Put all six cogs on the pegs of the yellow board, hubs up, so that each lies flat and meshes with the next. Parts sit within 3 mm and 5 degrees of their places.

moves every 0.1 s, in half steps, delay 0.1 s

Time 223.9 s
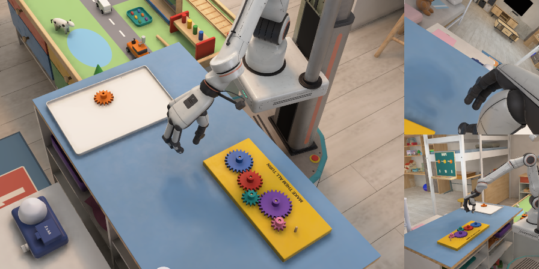C550 R506843529501600497411499454039t521536677i533596678m509596678r486557594l470555585e573735635

R417498575502510501500
R417498575503508502500
R417498575503508502500
R417498575502508501500
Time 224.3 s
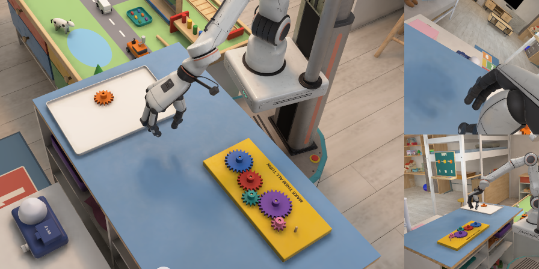C550 R485843547501600498409500460039t521536677i533596678m509596678r486557594l470555585e571735640

R417496575502508501500
R417496575502508501500
R417498575502508501500
R417500575502506501500
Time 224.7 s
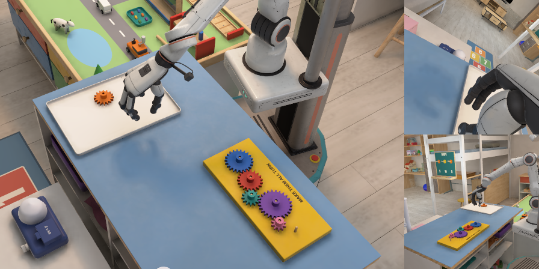C550 R469842561501600499407501464039t521536677i533596678m509596678r486557594l470555585e568735641

R417500575500506503500
R420502574500506503500
R418510573
R421518573503504502500
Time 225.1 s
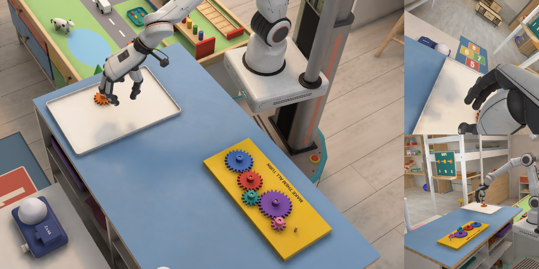C550 R451843577501600499405501468039t521536677i533596678m509596678r486557594l470555585e561736641

R431522563
R442518552
R459514537
R473508525
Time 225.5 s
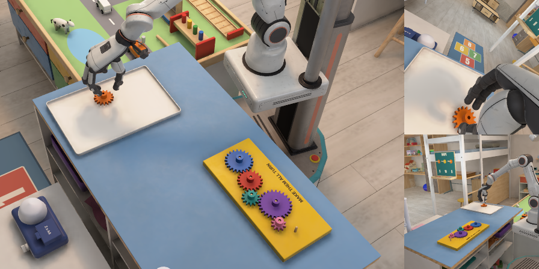C550 R434848592501600500405501470039t521536677i533596678m509596678r486557594l470555585e550740641

R489502511
hold
hold
R502500501
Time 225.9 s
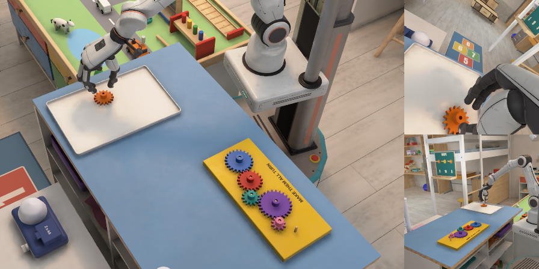C550 R432849594500600500405500470039t521536677i533596678m509596678r486557594l470555585e549740641

R502502501t500503500i500499500m500498500
R504512501t500505500i500497500m500496500
R504524501t500505500m500496500
R503532500t500505500i500497500m500496500
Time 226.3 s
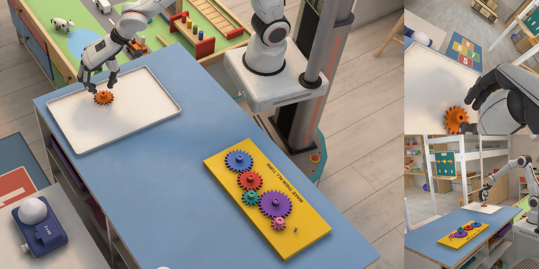C550 R432851594500600500405500470033t521540677i533595678m509594678r486557594l470555585e548740641

R502530501t500504500i500497500m500496500
R503522502t500504500i500497500m500496500
R502512501t500504500i500497500m500496500
R502506501t500504500i500497500m500496500
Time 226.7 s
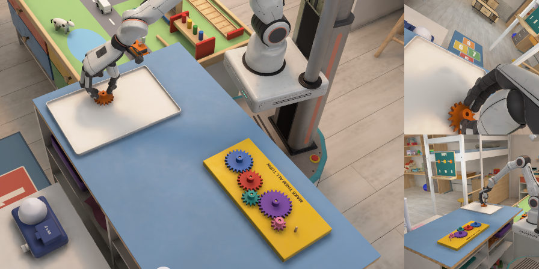C550 R432856594500600500405500470025t522544677i533591678m509589678r486557594l470555585e546741640

Rt500504500i500497500m500496500
Rt500504500i500497500m500496500
Rt500504500i500496500m500496500
Rt500499500i500501500m500495500
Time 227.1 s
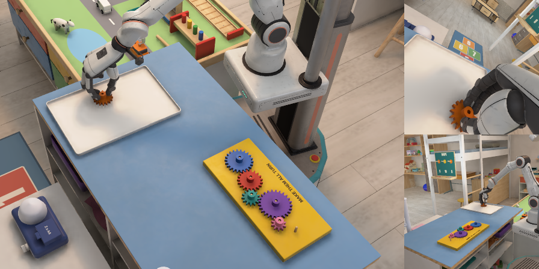C550 R432858594500600500405500470017t522548677i533588678m509585678r486557594l470555585e546742640

Rt500503499i500500499m500499500
Rt500508497i500498499m500499498r500501498l500501498
R502496501t501511497i499496499m500499498r500500496l501501496
R502488501t500508498i499497500r500500496
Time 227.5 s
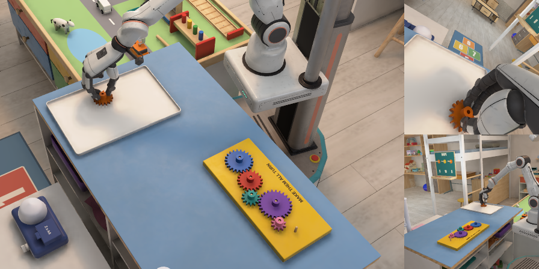C550 R432858594500600500405500470015t522549677i534588677m509583678r486557593l470555584e546742640

R502476501t501507498i499495499m500497499r500500496l501501496
R502464501r500500496l501501496
R502456501r500501496
R502456501t501507498r500501496l500501497
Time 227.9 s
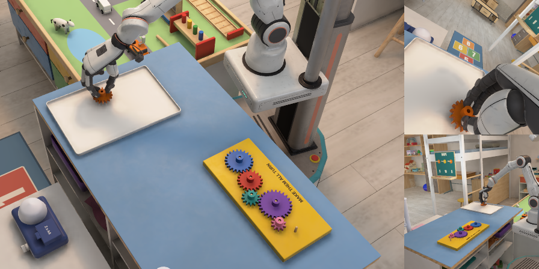C550 R432853594500600500405500470014t521551676i534589678m509583677r486557588l470557579e548741640

R502464501t501508498r500501496l500501497
R500480500m500497499r500501496l500501497
R500492500i499494498r500501496l500501497
Rl500501497
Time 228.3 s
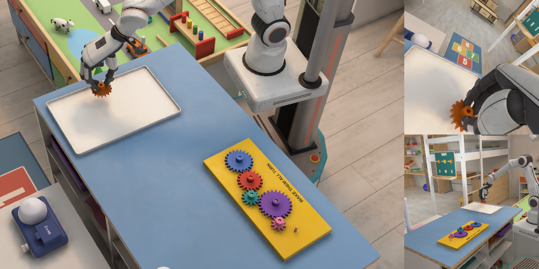C550 R432846594500600500405500470013t521551676i534588678m509583677r486558583l470558575e551739641

Rt501509498r499502498
Rm500497499
Rr499502499
R503498502t502510497r500502499
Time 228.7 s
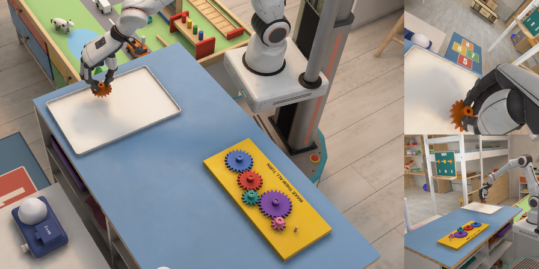C550 R432846594500600500405500470013t521551676i534588678m509583677r486559580l469559572e550739641

R504498501
Rm500496499
Ri499493498m500496498
hold
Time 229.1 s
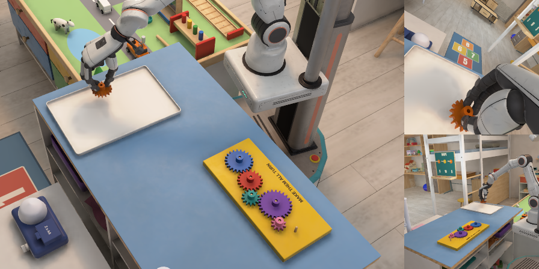C550 R432846594500600500405500470013t522551676i534588678m509583677r486561579l469559572e551739641

hold
R515496491
R529492479
R544486466
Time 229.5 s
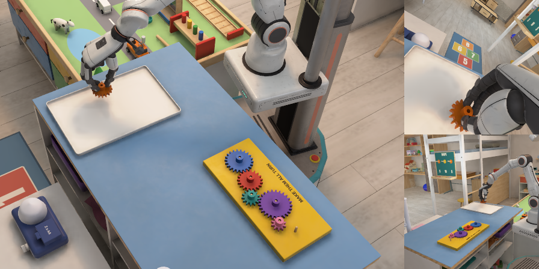C550 R433846593500600500405500470013t522551676i534588678m509582677r486561579l469559572e551739641

R557484456500498500500
R571484444500496500500
R579482437498496499500
R583482432498494499500
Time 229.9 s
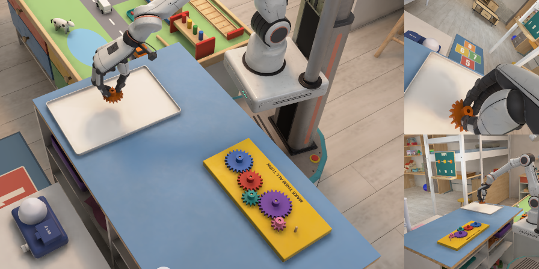C550 R445843584499600500405500469013t522551676i534588678m509582677r486561579l469559572e559737641

R583488432498494499500
R584494431498492499500
R583496432500492497500
R585496432500492497500
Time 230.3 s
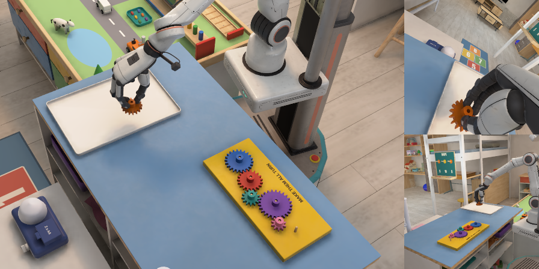C550 R465841567499600499407499464013t522551676i534588678m509582677r486561579l469559572e569735642

R584500434498492499500
R583500432498490499500
R583500432497490498500
R584500434497490498500
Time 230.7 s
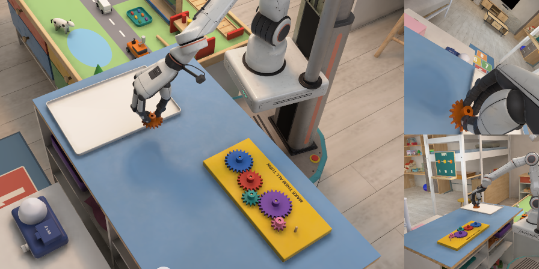C550 R483841551499600499409499458013t522551676i534588678m509582677r486561579l469559572e573734642

R584498434498490499500
R583498432498490499500m500498500
R583500432497490498500
R583500432498490496500
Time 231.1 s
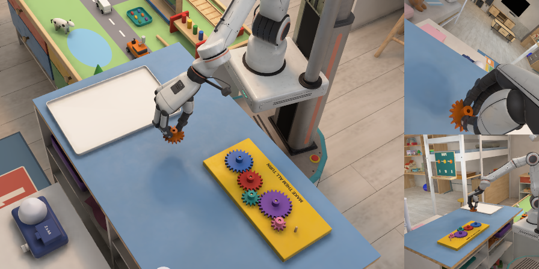C550 R499841538498600498412498453013t522551676i534588678m509582677r486561579l469559572e574734641

R583498432500490497500
R583498432498490499500
R584500434497488498500
R581498434497488498500
